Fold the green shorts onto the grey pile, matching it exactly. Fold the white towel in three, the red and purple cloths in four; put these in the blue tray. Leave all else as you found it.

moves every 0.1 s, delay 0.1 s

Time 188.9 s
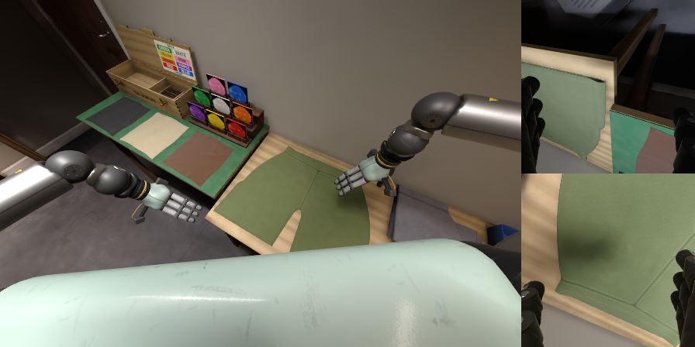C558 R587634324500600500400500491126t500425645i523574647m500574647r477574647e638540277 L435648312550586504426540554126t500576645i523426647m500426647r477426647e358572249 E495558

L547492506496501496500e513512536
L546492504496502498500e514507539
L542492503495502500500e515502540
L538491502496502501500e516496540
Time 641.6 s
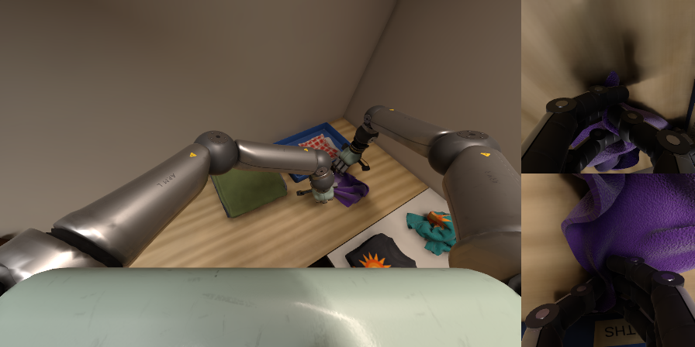C556 R597673374496600498412496453006t500489645i523507648m500512647r477504648e603568309 L566668338533592522490480597000t500508643i523509640m500490649r477510641e473573314 E500556

R501502498t500510496i500492497m500492498r500493497
Rt500520490i500487494m500487495r500488494
Rt500527484i500484491m500483492r500484491
Rr500487493
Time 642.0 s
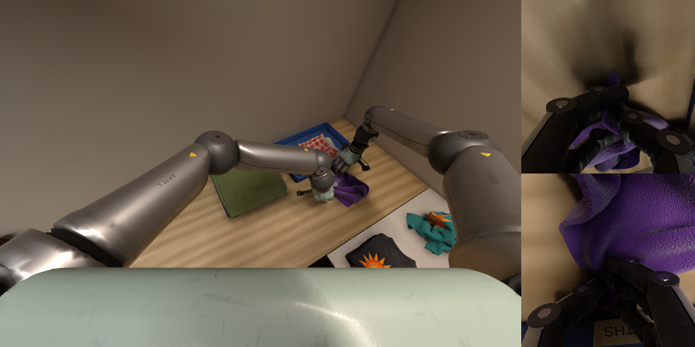C556 R597673374496600498412496453003t500492644i523503647m500512647r477499646e603568309 L566668338533592522490480597000t500508643i523509640m500490649r477510642e473573314 E500556

Rt500524485m500482493
Ri500488494
Rt500523486
hold
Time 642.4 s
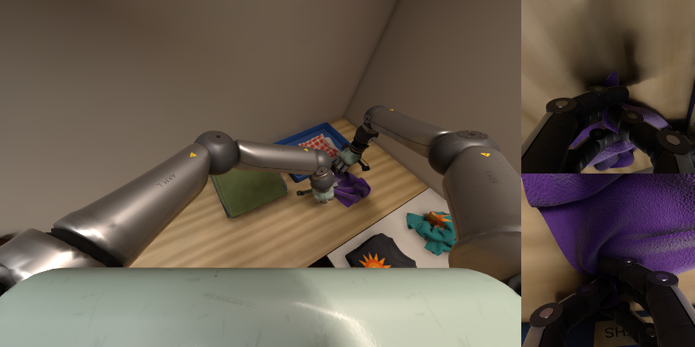C556 R597673374496600498412496454002t500494644i523501645m500513647r477493642e603568309 L566668338533592522490480597000t500508643i523509640m500490649r477510642e473573314 E500556

R500502498
hold
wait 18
R500495497501499499500 L498494498
R500488496502499498500 L497489498500500501500
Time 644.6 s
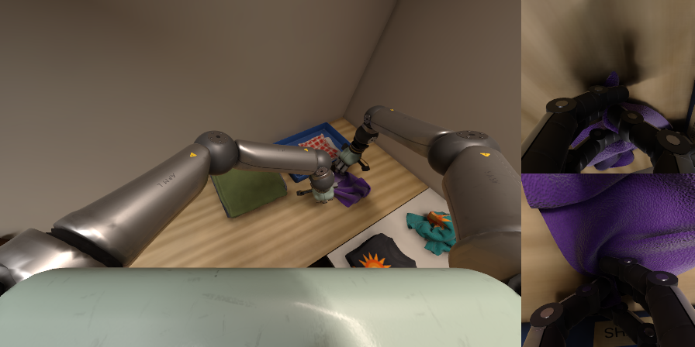C556 R597672374496600498412496453002t500494643i523501645m500514647r477491641e604568308 L566667338533592522490480597000t500508643i523509640m500490649r477510642e473572314 E500556

R501484496503500498500 L497486498501499502500
R501482496503500498500m500480492r500498499 L498486497501499502500
R500482496503500498500 L498486497
R499482497503499498500 L497486497500500502500
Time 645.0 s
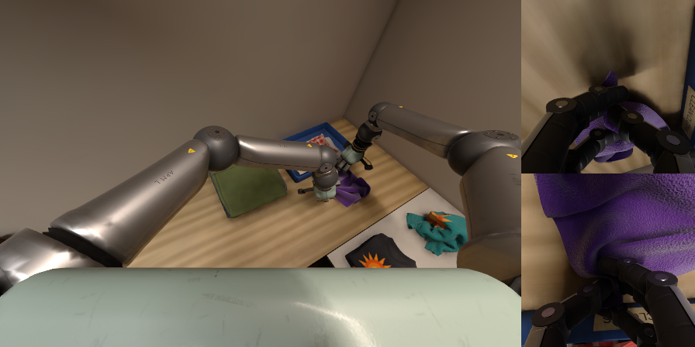C556 R597666373499600502412500453002t500495643i523501645m500515648r477490641e610564305 L565662337531592523490479597000t500508643i523509640m500490649r477510642e473569315 E500556

R500479496503499498500 L496482498501499502500
R500474495504500499500 L497477497502499501500
R500472494504500500500 L496476497502499501500
R500472494504500500500 L496476497502500502500
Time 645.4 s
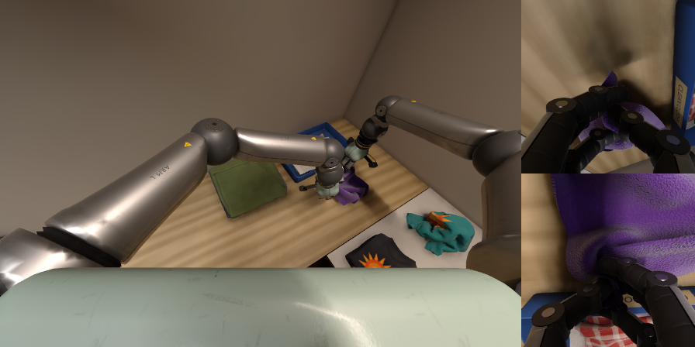C556 R597656371500600507412503453002t500495643i523501645m500515648r477490641e617559300 L564654337528593525490477597000t500508643i523509640m500490649r477510642e473564316 E500556

R500472495504500500500 L497475497502500502500
R500472495504500500500 L497476496
R500472495503500499500 L497476497501499501500
R500471494503500499500 L495475497502499502500
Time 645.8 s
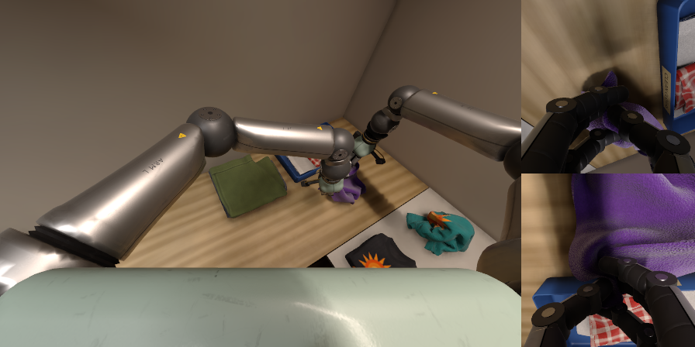C556 R597645369501599512412506453002t500495643i523501645m500515648r477490641e623555295 L563643336526593527490475596000t500508643i523509640m500490649r477510642e473559317 E500556

R496468492505500500500e511486489 L492470495503499501500
R493463490506501500500e513485484 L488464494503500501500
R491460489506501500500r500498499e512482485 L486462494503500501500e492473505
R491460489506501501500e509476486 L485462495504499500500e494464503
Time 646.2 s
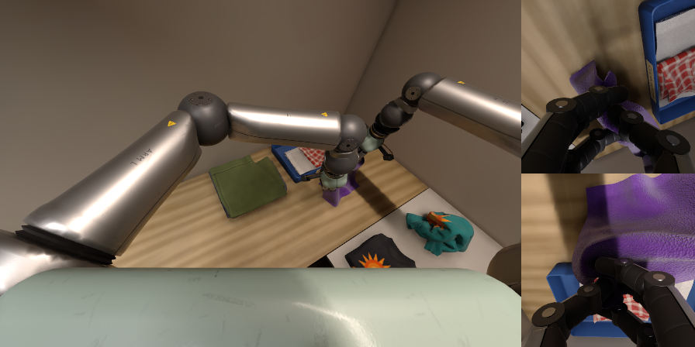C556 R595631365501598520411510455001t500496643i523498644m500515648r477490641e628549288 L559630334525592531490471595000t500508643i523509640m500490649r477510642e470550319 E500556

R491461489506501501500e508475487 L486462495504499500500e494456500
R491461489506501500500e507476487 L486462494503499501500e494453497
R491461489505501500500e505476488 L486462494503499501500e493455495
R490461489506502501500e504477487 L484463494503499501500e492457493
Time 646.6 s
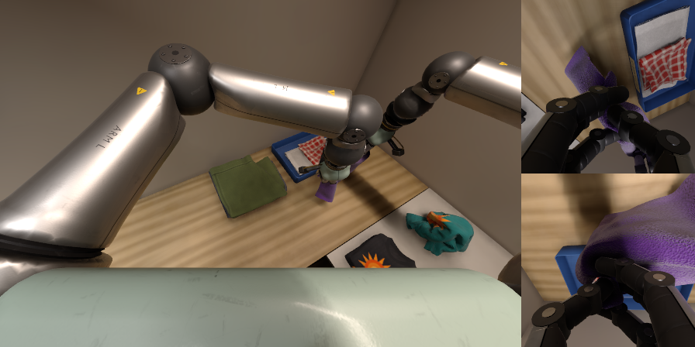C556 R591614361500596528411513457001t500496643i523498644m500515648r477490641e632538282 L554613332524590536489466593000t500508643i523509640m500490649r477510642e467530318 E500556

R486464487506502501500e504481487 L479465495504499501500e488456491
R481467484506502501500e503483488 L473468496504499502500e484456489
R479468483506503502500e502481489 L469469496504499502500e481459488
R479468483506503502500e501480489 L468468496504499502500e480460486
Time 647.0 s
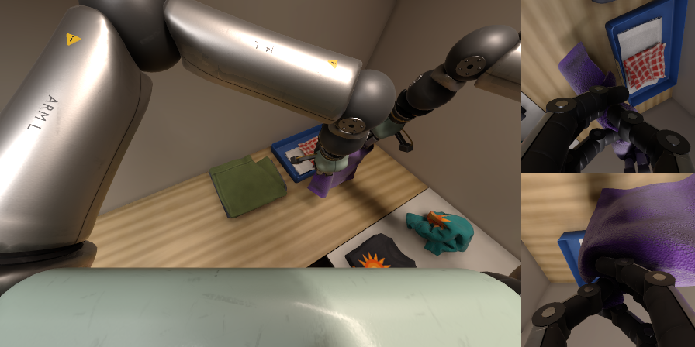C556 R584600355499593537409514461001t500496643i523498644m500515648r477490641e633529276 L544599331521588541489460591000t500508643i523509640m500490649r477509642e461511314 E500556

R479468483506503502500e500482490 L470468496504499502500e479467487
R481471484506502502500e499483491 L472471497504499502500e481471486
R488482490e499488494 L482482498503499501500e488481490
R496493496501501500500
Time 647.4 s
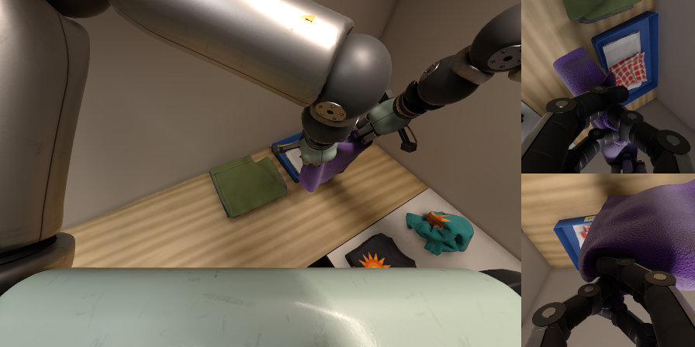C556 R576589350497590544407514465001t500496643i523499645m500515648r477490641e634522272 L534588330519586546489455589000t500508643i523509640m500490649r477509643e453498308 E500556

hold
L500500500
hold
hold
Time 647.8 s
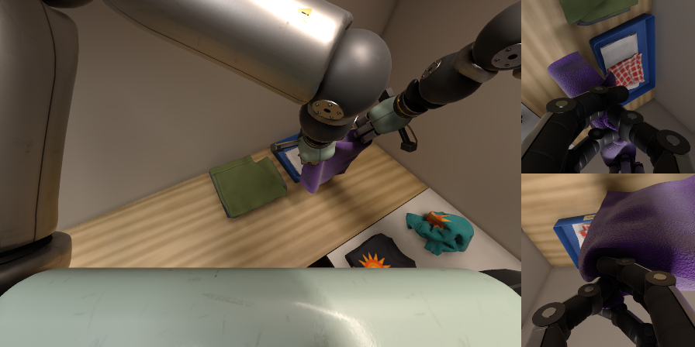C556 R576589350497590544407514466001t500496643i523499645m500515648r477490641e633522272 L533588330519587546489455589000t500508643i523509640m500490649r477509643e453498307 E500556

hold
hold
hold
hold
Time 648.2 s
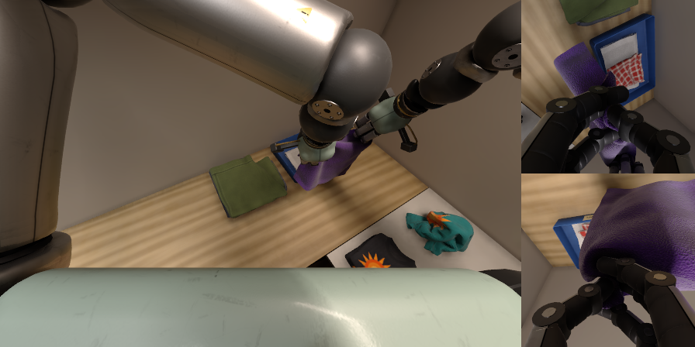C556 R576589350497590544407514466001t500496643i523499645m500515648r477490641e633522272 L533588330519587547489455589000t500508643i523509640m500490649r477509643e453498308 E500556

hold
hold
hold
hold
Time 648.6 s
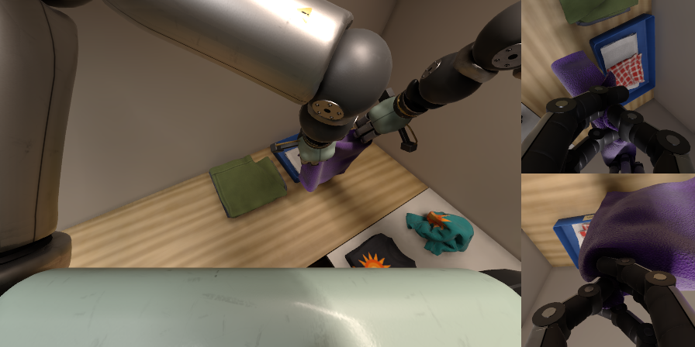C556 R576589350497590544407514466001t500496643i523499645m500515648r477490641e633522272 L533588330519587546489455589000t500508643i523509640m500490649r477509643e453498308 E500556

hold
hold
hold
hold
